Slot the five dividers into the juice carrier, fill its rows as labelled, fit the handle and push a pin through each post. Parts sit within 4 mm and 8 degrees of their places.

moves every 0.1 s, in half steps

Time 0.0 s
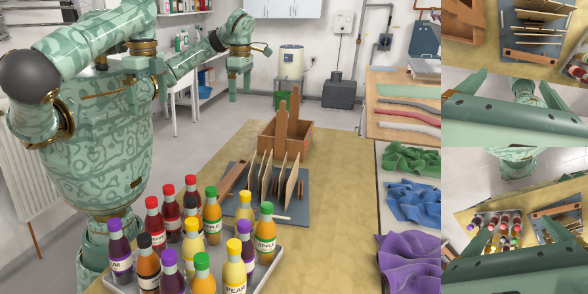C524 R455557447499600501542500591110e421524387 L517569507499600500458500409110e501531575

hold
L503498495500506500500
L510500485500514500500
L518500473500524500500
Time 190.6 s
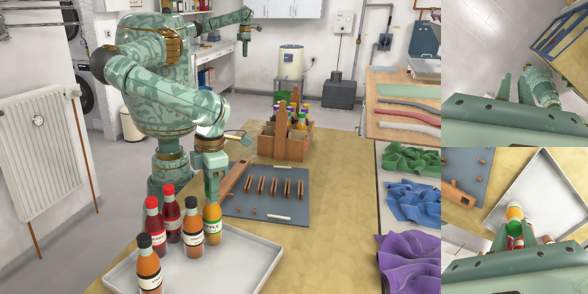C524 R495605418500600501536501407028e433531450 L534570715500600500509500400016e465531722

R501452503e488494504
R508432524501494498500e485488504
R516428552501488498500
R524442579500486500500
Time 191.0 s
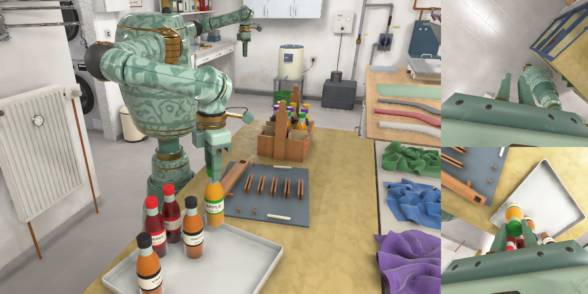C524 R497591424500600501541500409028e431528451 L534570715500600500509500400016e465531722

R531464598500486500500
R534476607500484500500e503498499
R533476609501484498500e507506497
R533476609501484498500e516506494
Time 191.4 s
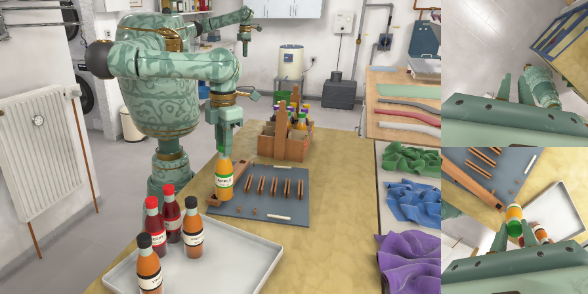C524 R504586446500600500551500414028e431527451 L534569715499600500509500400016e465531722

R533476609503486499500e530502491
R533476609502486501500e544504488
R535476610502484501500
R535476610501484498500
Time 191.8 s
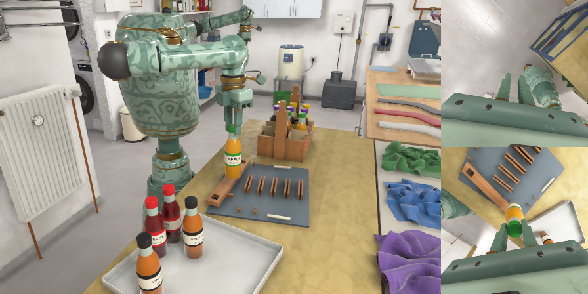C524 R510582468500600500560501420028e439528449 L534570715499600500509500400016e465531722

R533476609501486498500
R533476609500486500500
R533476609500484500500
R533476609503484499500
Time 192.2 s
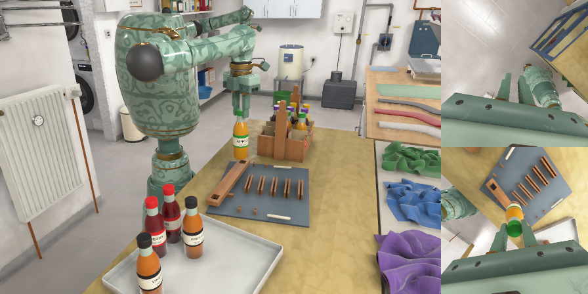C524 R517577490500600500569500427028e456529447 L534570715499600500509500400016e465531722

R533476609503486499500
R533476609503486499500
R536478608501484498500e622500533
R540480606501484498500
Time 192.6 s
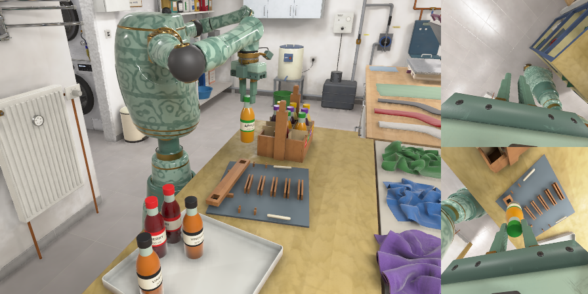C524 R524573512500600500576500435028e480531452 L534570715499600500509500400016e465531722

R543482605500484500500
R548486604500484500500
R552488602500486500500
R556492600501486498500
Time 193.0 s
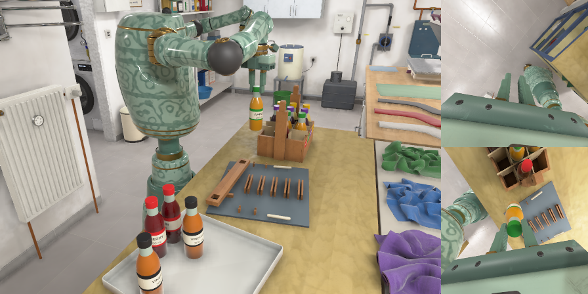C524 R534571533499600500582501443028e504530465 L534570715499600500509500400016e465531722

R560494598501484498500
R564496595501484498500
R564498595500484500500
R563504593500484500500
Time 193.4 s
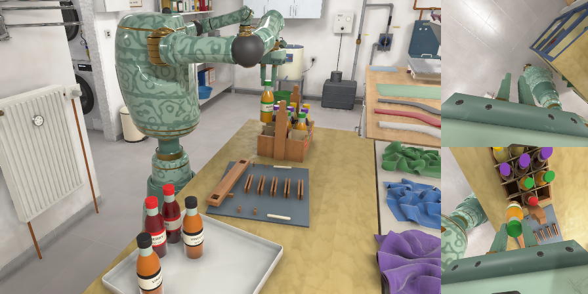C524 R546571553498600500588501453028e520528484 L534570715499600500509500400016e465531722

R558510587501486498500
R539522557501488498500
R518532527501492498500
R507526504501496498500
